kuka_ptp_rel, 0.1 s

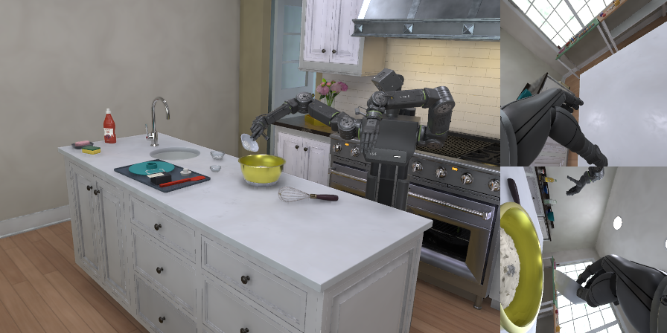R joints 49 122 -77 91 39 50 22, 380 -619 204, 85 -19 -49, 48 65 59, 0, tips 11 38 103, 21 48 105, 2 49 104, -8 36 47, -18 35 43. L joints 134 6 -116 76 104 -68 66, 572 -34 275, 0 0 -100, -100 0 0, 81, tips 13 10 103, 18 -89 104, 3 -90 105, -11 -90 102, -24 -88 86. Torso joints 701. Base. Camera 2339 239 711, -87 -39 -29, -41 91 2

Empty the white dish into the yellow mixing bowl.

R: PTP_REL {A1 1.14, A2 0.78, A3 -0.32, A4 2.21, A5 -1.27, A6 -2.10, A7 -4.50}
R: SET_thumb({thumb_x -0.4, thumb_y 0.9, thumb_z 0.2})
R: SET_index({index_x 0.6, index_y 1.4, index_z 0.3})
R: SET_middle({middle_x 0.2, middle_y -0.9, middle_z -1.3})
